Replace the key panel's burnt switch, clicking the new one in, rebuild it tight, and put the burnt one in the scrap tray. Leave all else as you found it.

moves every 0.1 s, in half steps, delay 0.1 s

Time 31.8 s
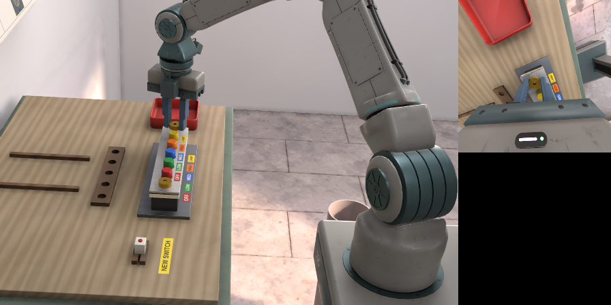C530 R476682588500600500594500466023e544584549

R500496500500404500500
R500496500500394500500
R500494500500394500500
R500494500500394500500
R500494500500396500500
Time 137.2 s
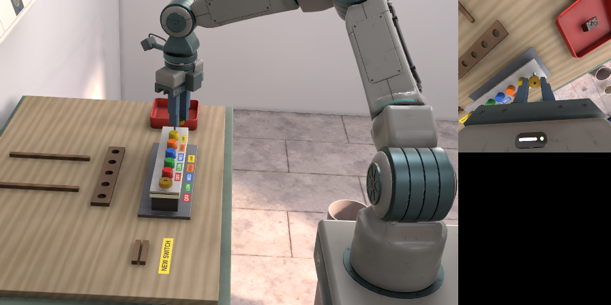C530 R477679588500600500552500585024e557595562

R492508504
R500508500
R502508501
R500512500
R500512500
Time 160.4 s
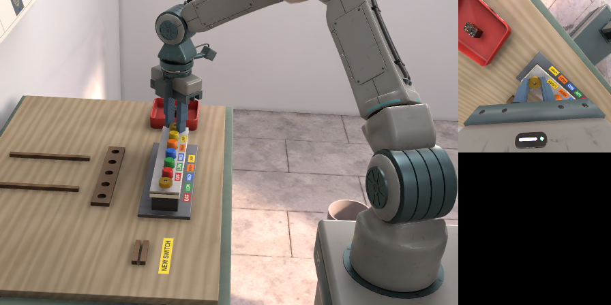C530 R476683588500600500557500418025e545585551

R500500500500622500500
R500500500500620500500
R500500500500620500500e475488474
R500500500500622500500
R500500500500622500500
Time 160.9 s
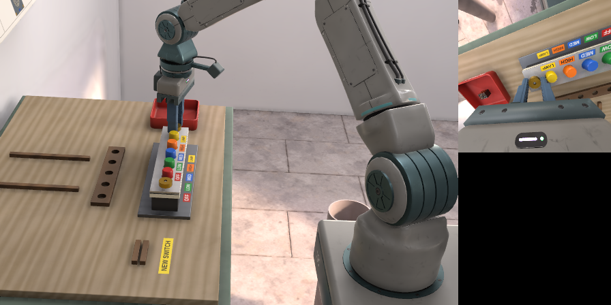C530 R476683588500600500455500411025e538581543

R500500500500622500500
R500500500500622500500e476494479
R500500500500622500500
R500500500500620500500
R500500500500622500500
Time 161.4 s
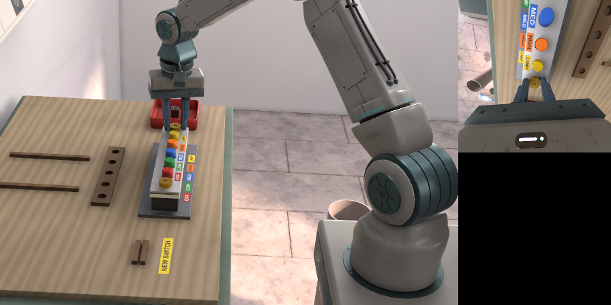C530 R476683588500600500400500498025e532579537

R500500500500622500500
R500500500500622500500
R500500500500620500500e478500479
R500500500500622500500
R500500500500618500500
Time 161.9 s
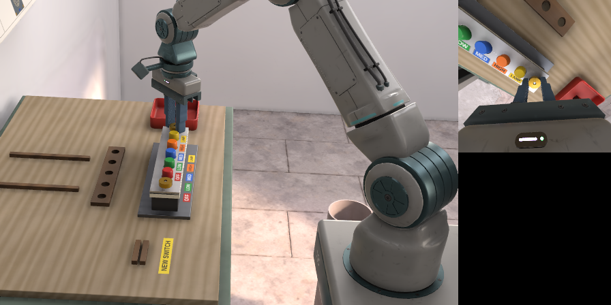C530 R476683588500600500450500587025e525579531

R500500500500602500500
R500500500500578500500
R500500500500546500500
hold
hold
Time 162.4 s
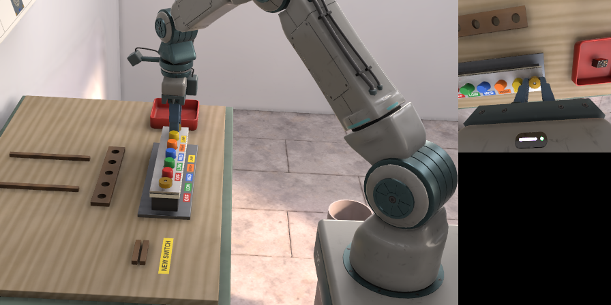C530 R476683588500600500505500600023e521580527

hold
R500500500500534500500
R500500500500568500500
R500500500500586500500e484504484
R500500500502582501500
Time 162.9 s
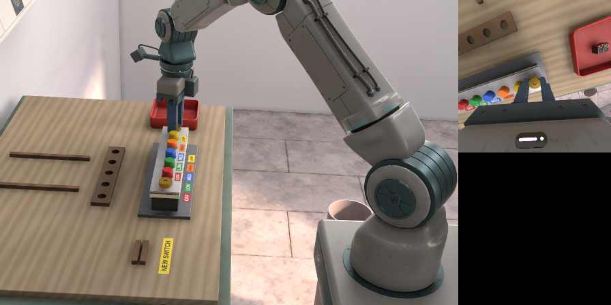C530 R476683588500600500540500592024e518581525

R500500500500554500500
R500500500500524500500
hold
hold
R500500500500502500510
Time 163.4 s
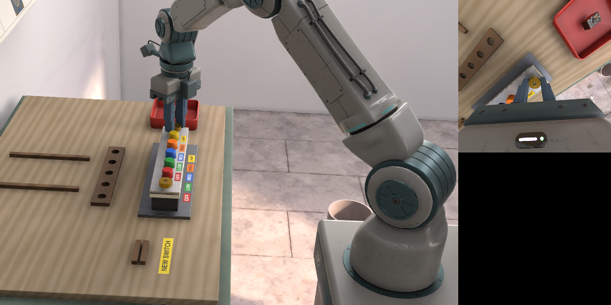C530 R476683588500600500560500580025e517581524

R500498500500502500504
hold
hold
R500498500
R500486500
R501468498
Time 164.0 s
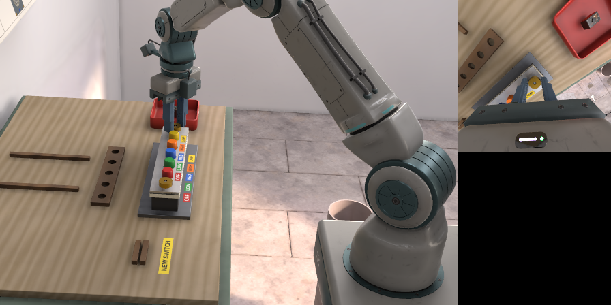C530 R476683588500600500561500580029e517581524

R504448495
R510434491500496500540
R524428474500490500540
R540426457500486500540
R552432442500482500540
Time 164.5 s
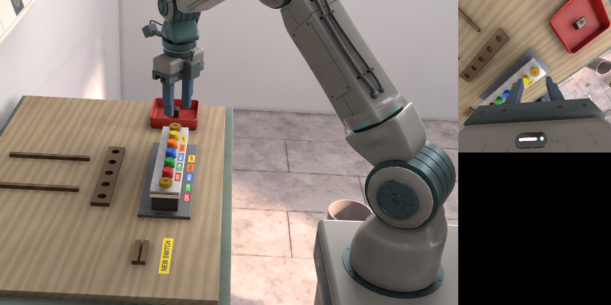C530 R479668585500600500557500582071e525571517

R558442438501480498539
R554452443499480497500
R545460450498484499500
R528476469498490499500
R513490486
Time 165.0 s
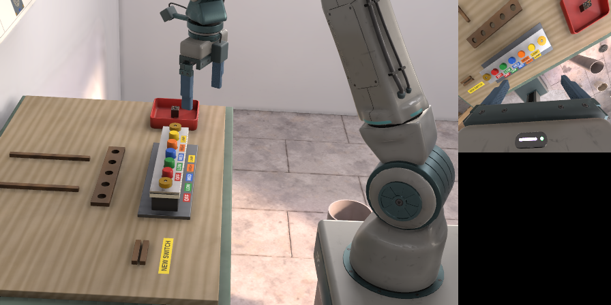C530 R492655571499600500544500590110e539560505

R503498497
R500500500500500500500
hold
R500500500
hold
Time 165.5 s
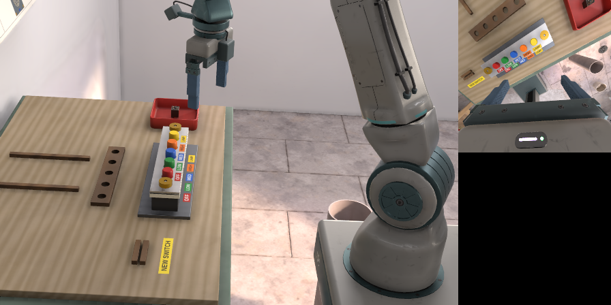C530 R493654570500600500543500590110e540559505

hold
hold
hold
hold
hold
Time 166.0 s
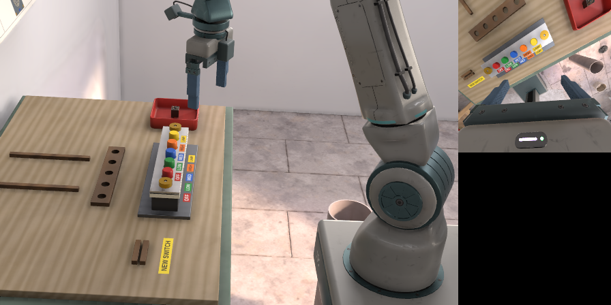C530 R493654570500600500543500590110e540559505

hold
